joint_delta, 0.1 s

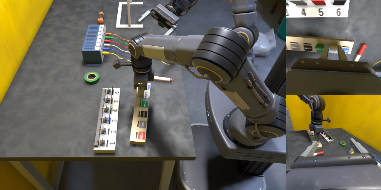R joints 27 11 0 124 79 65 19, 441 -178 978, 55 82 -15, 81 -49 31, 110. L joints -11 39 20 95 145 -62 49, 458 46 843, 0 0 -100, 1 -100 0, 29. Torso joints 401. Camera 393 639 1517, 7 -65 -76, -99 -10 0

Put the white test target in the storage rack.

L499501499501498502502507
